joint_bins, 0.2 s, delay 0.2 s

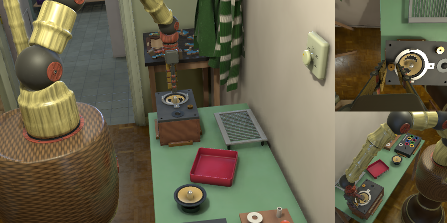R joints -45 41 28 71 0 39 50, 505 481 157, 0 0 -100, -8 -100 0, 32. Torso joints 371. Base. Camera 187 -1089 956, 15 85 -50, 97 -22 -7

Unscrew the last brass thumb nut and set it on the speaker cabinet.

128 128 128 128 128 129 206 61 128 128 128 128
